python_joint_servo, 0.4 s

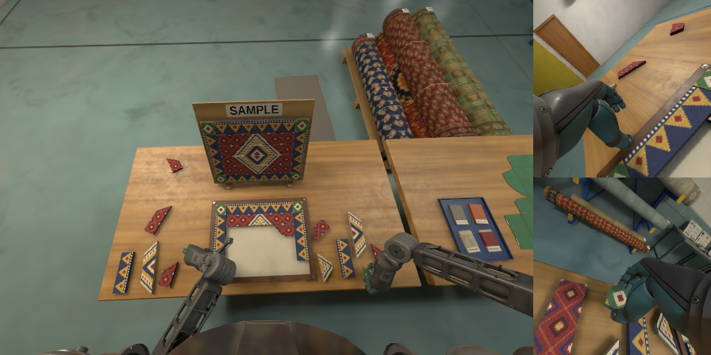R joints 33 87 -95 119 84 -63 -137, 111 -400 851, 1 0 -100, -97 26 -1, 45, tips 15 17 124, 24 76 125, 6 76 125, -10 40 59. L joints -41 13 -26 127 -49 -98 104, 197 255 862, 1 11 -99, -24 -96 -11, 56, tips 15 -11 124, 24 -82 125, 6 -82 125, -10 -41 65. Torso joints 490. Base. Head 0 69. Camera 216 0 1628, 36 0 -93, 0 -100 0
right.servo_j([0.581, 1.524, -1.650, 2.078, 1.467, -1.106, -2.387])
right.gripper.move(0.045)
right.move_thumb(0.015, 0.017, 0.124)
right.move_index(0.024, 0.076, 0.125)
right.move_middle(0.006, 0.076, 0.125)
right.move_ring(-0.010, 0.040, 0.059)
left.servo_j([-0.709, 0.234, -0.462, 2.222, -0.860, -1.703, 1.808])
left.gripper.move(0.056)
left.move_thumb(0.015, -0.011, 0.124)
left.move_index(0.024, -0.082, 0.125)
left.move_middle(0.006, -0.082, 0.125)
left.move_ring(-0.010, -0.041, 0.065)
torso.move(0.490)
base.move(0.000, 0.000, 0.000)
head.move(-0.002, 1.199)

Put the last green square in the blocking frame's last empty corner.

right.servo_j([0.558, 1.539, -1.660, 2.191, 1.564, -0.779, -1.889])
right.gripper.move(0.030)
right.move_thumb(0.016, 0.032, 0.122)
right.move_index(0.023, 0.069, 0.124)
right.move_middle(0.006, 0.069, 0.123)
right.move_ring(-0.010, 0.042, 0.056)
left.servo_j([-0.615, 0.478, -0.277, 2.219, -0.541, -1.447, 1.551])
